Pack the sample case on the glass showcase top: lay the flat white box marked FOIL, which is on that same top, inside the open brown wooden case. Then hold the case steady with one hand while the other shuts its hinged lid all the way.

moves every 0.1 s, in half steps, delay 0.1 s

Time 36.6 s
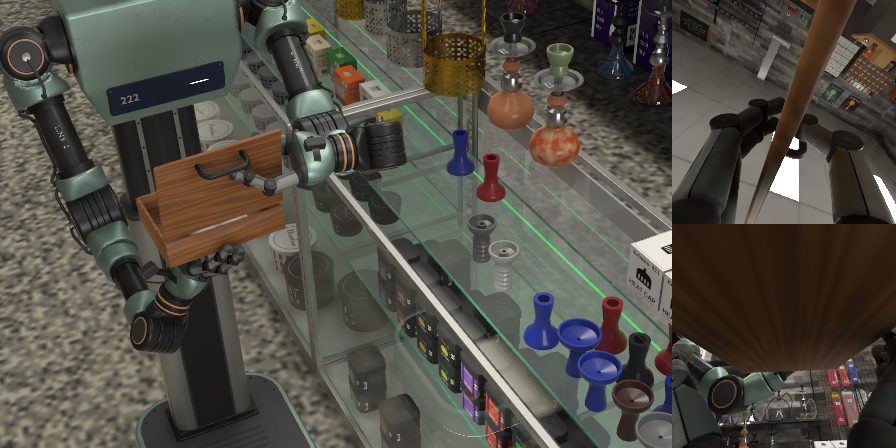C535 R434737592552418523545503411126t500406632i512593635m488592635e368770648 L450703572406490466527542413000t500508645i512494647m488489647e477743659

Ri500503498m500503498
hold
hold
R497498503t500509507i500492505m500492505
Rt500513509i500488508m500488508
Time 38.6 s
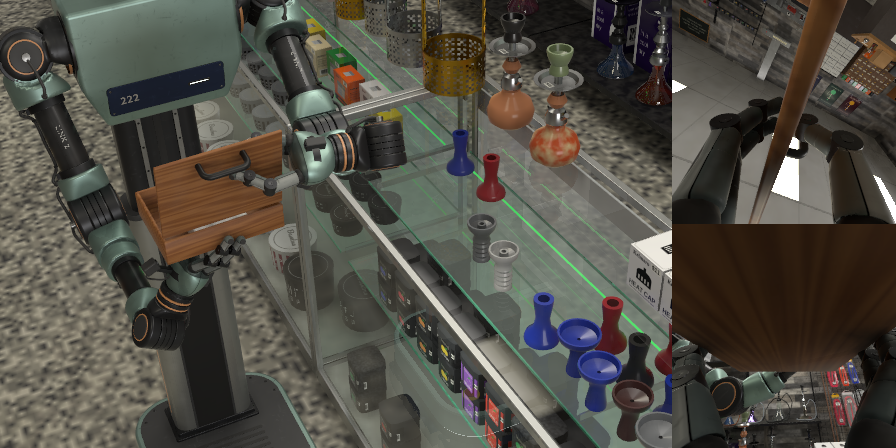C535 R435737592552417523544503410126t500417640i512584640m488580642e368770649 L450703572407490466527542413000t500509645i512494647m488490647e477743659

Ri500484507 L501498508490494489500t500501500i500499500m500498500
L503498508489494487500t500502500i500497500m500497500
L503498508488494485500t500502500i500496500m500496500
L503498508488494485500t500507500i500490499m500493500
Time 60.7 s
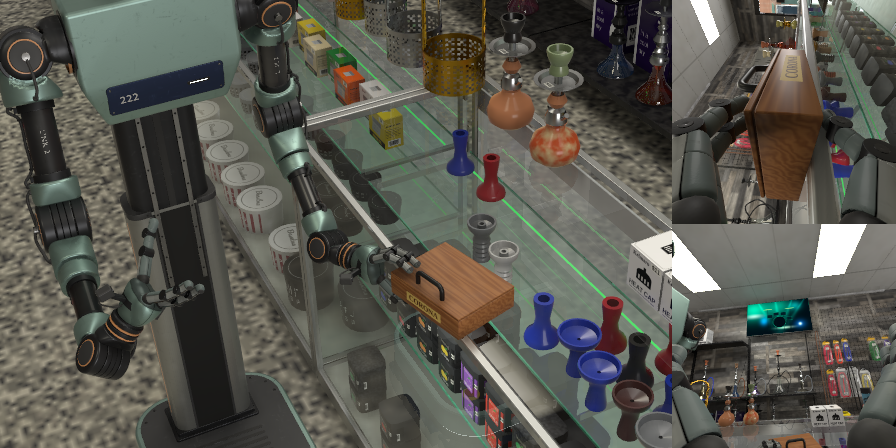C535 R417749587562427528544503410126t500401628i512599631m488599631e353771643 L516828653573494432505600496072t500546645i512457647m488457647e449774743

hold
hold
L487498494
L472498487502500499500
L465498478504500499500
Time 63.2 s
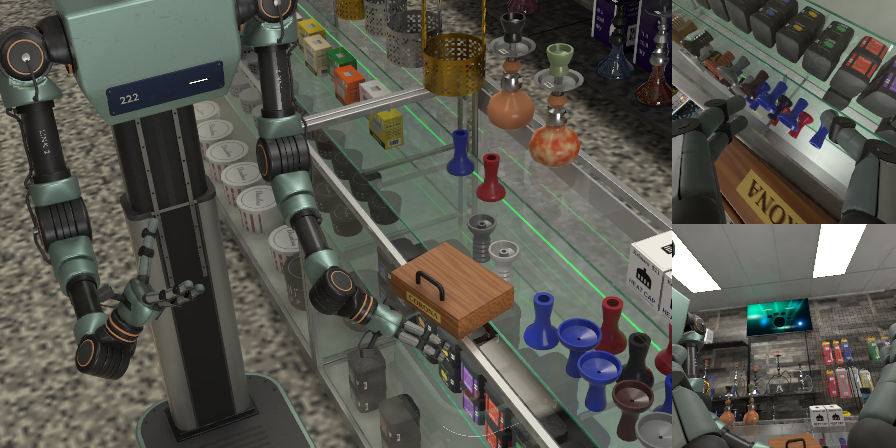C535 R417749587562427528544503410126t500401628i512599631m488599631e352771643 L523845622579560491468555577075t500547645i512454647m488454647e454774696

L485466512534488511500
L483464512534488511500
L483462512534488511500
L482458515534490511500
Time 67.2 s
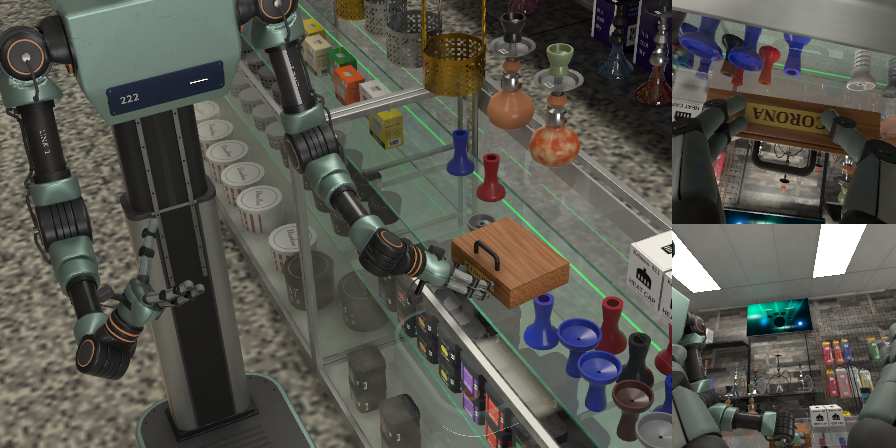C535 R417749587562427528544503410126t500401628i512599631m488599631e352771643 L547828653577557530457512589076t500547645i512454647m488454646e469775706

Lm500500501
hold
Lt500500501
L498496501
L488490496497498499500
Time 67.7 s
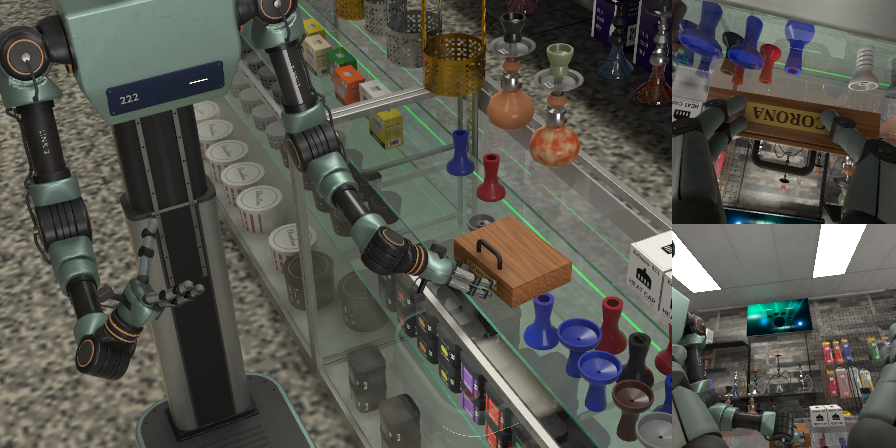C535 R417749587562427528544503410126t500401628i512599631m488599631e352771643 L548828654577556529457513589076t500547645i512454647m488454647e469775707

L475482490492496496500
L461472486488492496500
L454460482488490496500
L453450481487490494500
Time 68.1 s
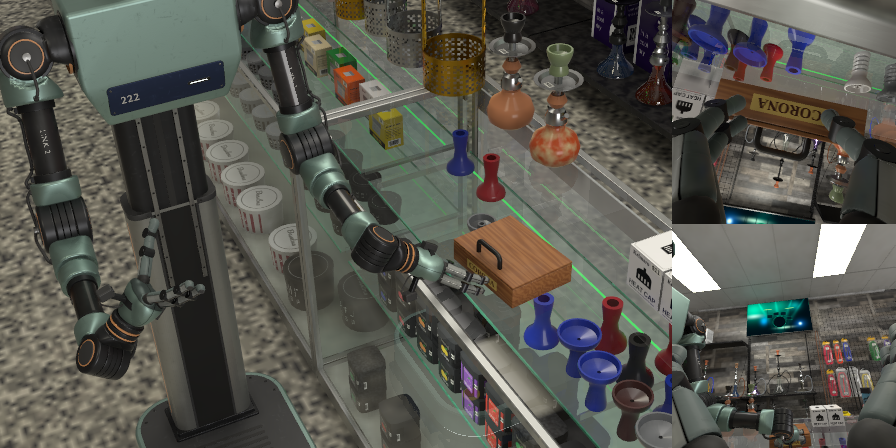C535 R417749587562427528544503410126t500401628i512599631m488599631e352771643 L542823652578556529454519587076t500547646i512454647m488454647e466776707

L455448482487490494500
L466456487488492496500
L478470491493494498500
L490484497
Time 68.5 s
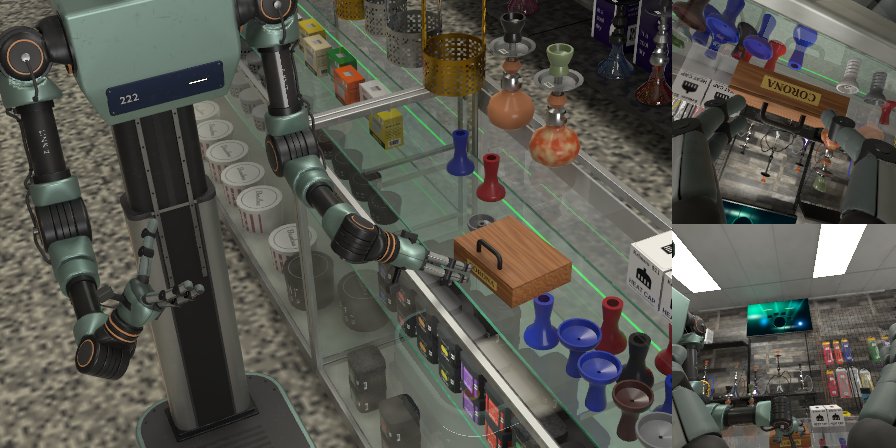C535 R417749587562427528544503410126t500401628i512599631m488599631e352771643 L534814648578556528450528582076t500547646i512454647m488454647e459776705

hold
hold
hold
hold
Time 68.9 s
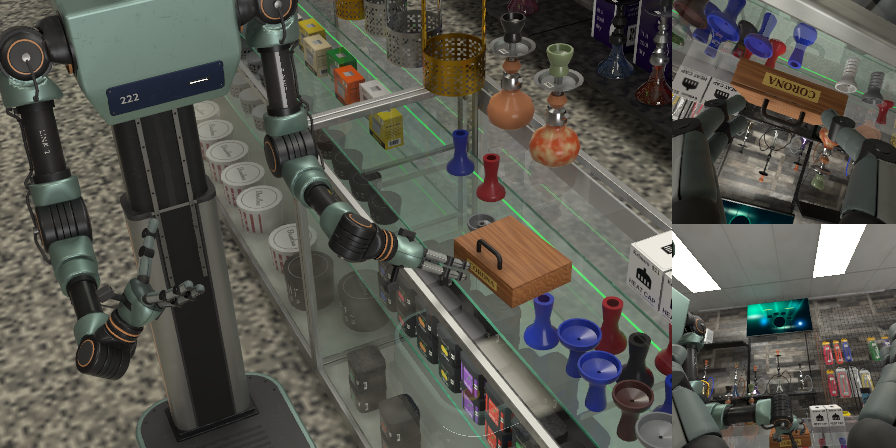C535 R417749587562427528544503410126t500401628i512599631m488599631e352771643 L534813647577556529449528581076t500547646i512454647m488454647e458776704

hold
hold
hold
hold
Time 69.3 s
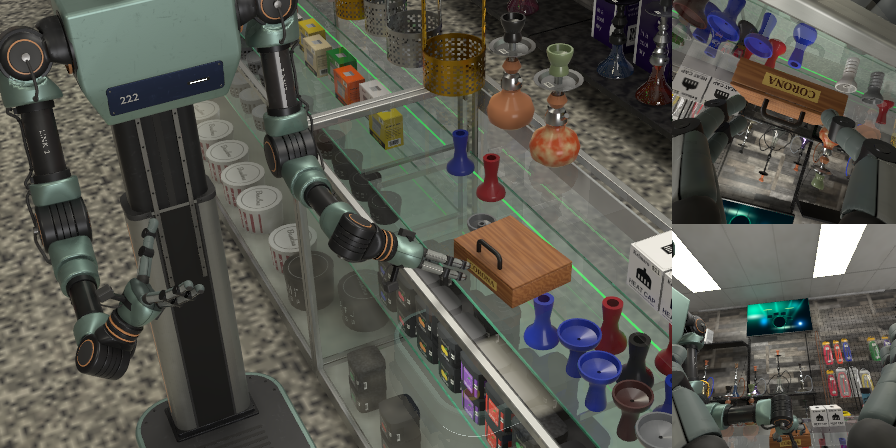C535 R417749587562427528544503410126t500401628i512599631m488599631e352771643 L534813647577556529449528581076t500547646i512454647m488454647e458776704

done
